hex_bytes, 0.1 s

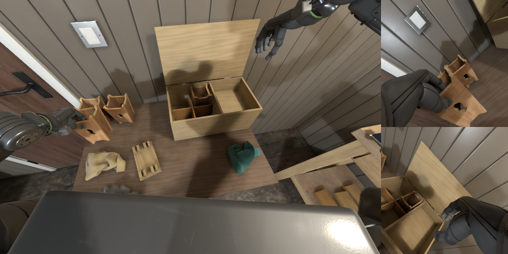R 230 211 410, 0 100 0, -35 0 94, 30, tips 13 18 104, 17 61 105, 4 61 105, -11 61 102, -23 63 92. L -414 407 271, -3 99 16, 15 16 -98, 4, tips 13 -31 104, 19 -48 106, 4 -46 106, -8 -35 47, -18 -35 43. Base. Head 3 57. Camera 613, 0 84 54, 100 0 0

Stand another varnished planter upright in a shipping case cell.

8008008008008008009FF80080080080080080080080080080080080080080080080B7D273C82B802816FFF800800800800800800800800800800800800800800800800800800800800
